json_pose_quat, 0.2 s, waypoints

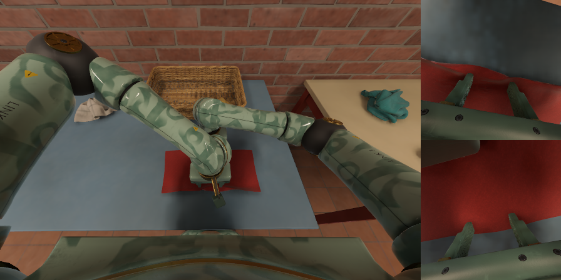R 436 2 14, -1 -1 -100, -2 100 -1, 63. L 308 1 15, -1 0 -100, -1 100 0, 62. Base. Head 0 56. Camera 164 0 497, 56 0 -83, 0 -100 0
{"right": {"position": [0.436, 0.002, 0.014], "rotation": [0.006, 0.009, -1.000, 0.003], "gripper": 0.063}, "left": {"position": [0.308, 0.001, 0.015], "rotation": [0.006, 0.005, -1.000, -0.002], "gripper": 0.062}, "base": [0.000, 0.000, 0.000], "head": [0.001, 0.978]}

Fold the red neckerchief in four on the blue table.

{"right": {"position": [0.437, 0.002, 0.014], "rotation": [0.005, 0.009, -1.000, 0.003]}, "left": {"position": [0.308, 0.001, 0.014], "rotation": [0.006, 0.004, -1.000, -0.001]}, "base": [0.000, 0.000, 0.001]}
